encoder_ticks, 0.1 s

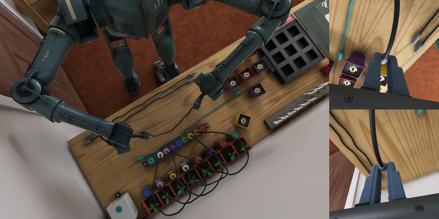R joints 105 39 -102 91 93 -97 -38, 500 -240 172, -1 -22 -98, 100 -4 0, 11. L joints 113 34 -114 105 106 -89 0, 419 173 152, -10 21 -97, -90 -43 0, 11. Torso joints 372. Base. Camera 563 -92 1040, -13 7 -99, 34 94 2
3238,2497,885,3083,3111,941,1615,11,3332,2434,755,3243,3256,1034,2054,11,372,0,0,2048

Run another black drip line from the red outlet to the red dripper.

3240,2478,932,3045,3177,972,1644,0,3347,2486,785,3229,3265,1069,2039,0,371,0,0,2048
